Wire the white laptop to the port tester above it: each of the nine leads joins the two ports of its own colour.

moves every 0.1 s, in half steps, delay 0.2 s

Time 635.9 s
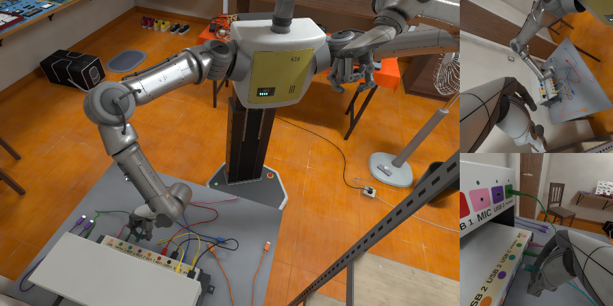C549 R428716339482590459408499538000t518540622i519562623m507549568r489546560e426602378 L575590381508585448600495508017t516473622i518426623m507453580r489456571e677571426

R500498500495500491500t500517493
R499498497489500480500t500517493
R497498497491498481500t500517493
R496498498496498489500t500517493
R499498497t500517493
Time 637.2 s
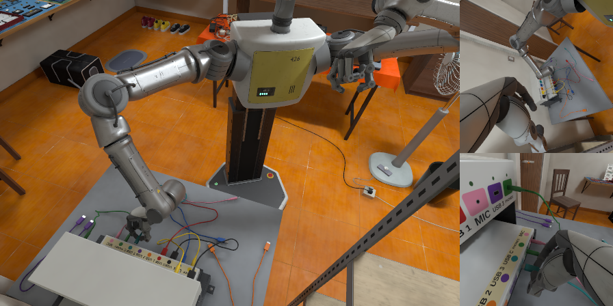C549 R428716337492589455408511537000t518540622i519562623m507549568r489546560e421600382 L575590381508585448600495508017t516473622i518426623m507453580r489456571e677571426

Rt500517493
Rt500517493
R499498502t500517493
Rt500517493
Rt500517493
Rt500517493
R498498499501502498500t500517493
Rt500517493
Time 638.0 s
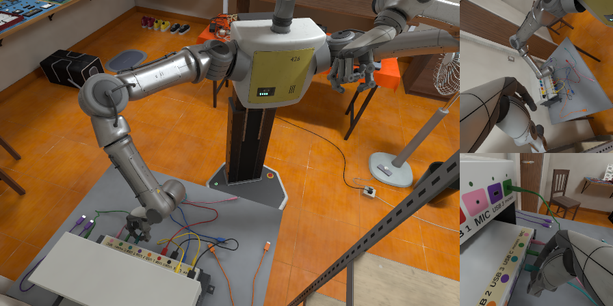C549 R428716337492589455408511537000t518540622i519562623m507549568r489546560e421600383 L575590381508585448600495508017t516473622i518426623m507453580r489456571e677571426

R498498499t500517493
R498500499500500500500t500517493
Rt500517493
R498500499t499517493
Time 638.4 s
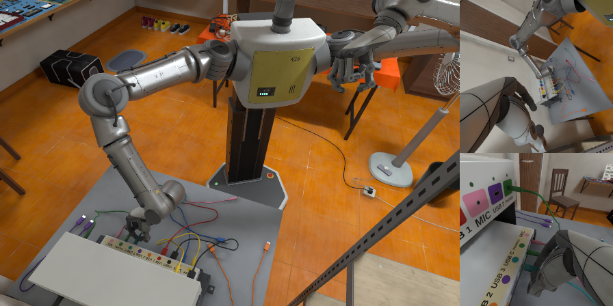C549 R427716337492589455408511538000t518540622i519562623m507549568r489546560e421600383 L575590381508585448600495508017t516473622i518426623m507453580r489456571e677571426

Rt499517493
Rt499517493
Rt499517493
Rt499517493
R499500502t499517493
R500500504t499517493
R500500504503500499500t499517493
Rt499517493
R499500502t499517493
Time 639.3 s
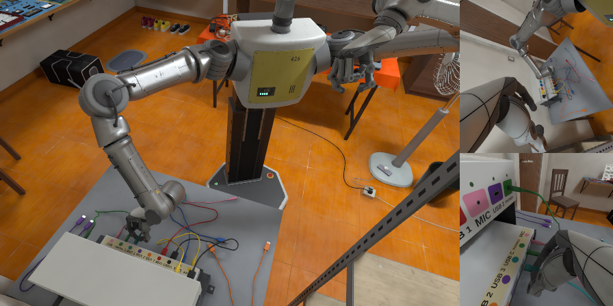C549 R428716337492589456408511539000t518540622i519562623m507549568r489546560e421600382 L575590381508585448600495508017t516473622i518426623m507453580r489456571e677571426

Rt499517493
R498500499t499517493
Rt499517493
R496500498t499517493
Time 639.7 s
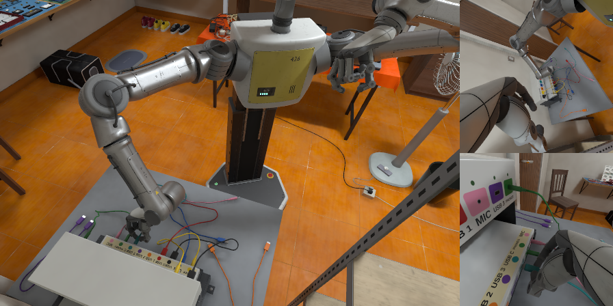C549 R427716337492590457408510539000t518540622i519562623m507549568r489546560e421600382 L575590381508585448600495508017t516473622i518426623m507453580r489456571e677571426

Rt499517493
R496500498t499517493
Rt499517493
Rt499517493
Rt499517493
Rt499517493
R497500501t499517493
R500500504t499517493
R499500506501498498500t499517493
Rt499517493
R498500504503500499500t499517493
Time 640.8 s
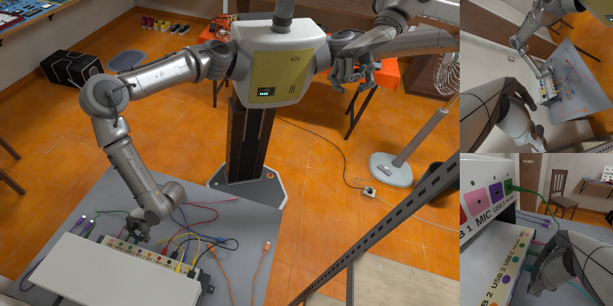C549 R428716337492590457408510539000t518540622i519562623m507549568r489546560e421600382 L575590381508585448600495508017t516473622i518426623m507453580r489456571e677571426

Rt499517493
Rt499517493
Rt499517493
Rt499517493
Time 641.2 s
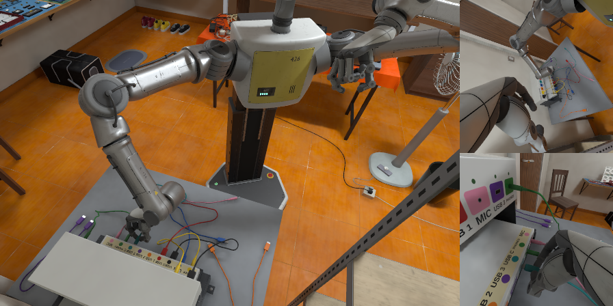C549 R428716337492590458408510539000t518540622i519562623m507549568r489546560e421600382 L575590381508585448600495508017t516473622i518426623m507453580r489456571e677571426

Rt499517493
Rt499517493
R499500502500502500500t499517493
R499502502500504500500t499517493
Rt499517493
R497500501t499517493
Rt499517493
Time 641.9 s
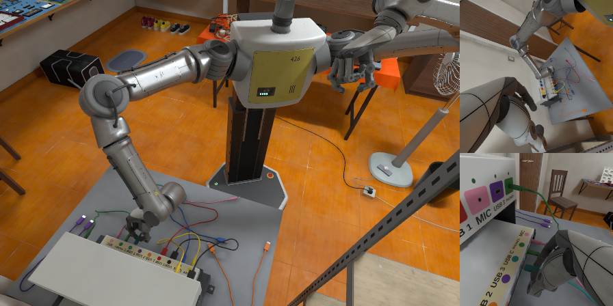C549 R428717337492591458409510540000t518540622i519562623m507549568r489546560e422601382 L575590381508585448600495508017t516473622i518426623m507453580r489456571e677571426

R496500498t499517493
Rt499517493e508498493
R495500498t499517493
Rt499517493
R496500498t499517493
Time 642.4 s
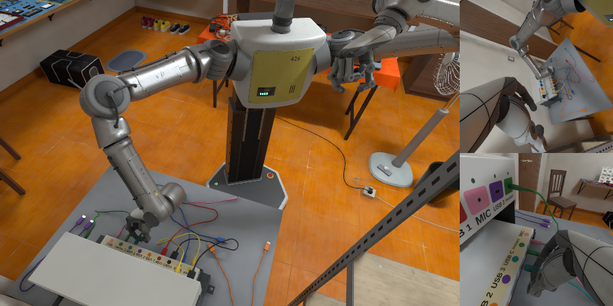C549 R428716337491591458409510540000t518540622i519562623m507549568r489546560e422600382 L575589382508585448600495508017t516473622i518426623m507453580r489456571e677571426

Rt499517493
Rt499517493
Rt499517493
Rt499517493
R497500501500500500500t499517493
R497500503500502500500t499517493
R497500503500504500500t499517493
Rt499518493
R496500500t499518493
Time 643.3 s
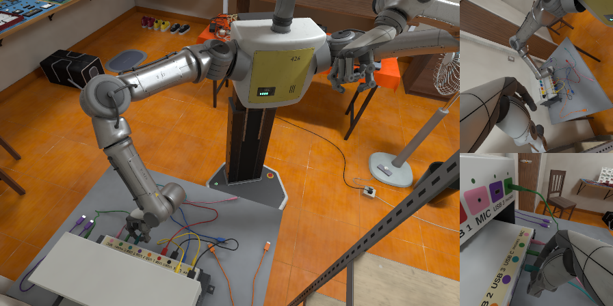C549 R427717337491591459409509541000t518540622i519561623m507549568r489546560e423600381 L575590381508585448600495508017t516473622i518426623m507453580r489456571e677571426

Rt499518493
R496500498t499518493i503485492
R495500496t499518493
Rt499518493
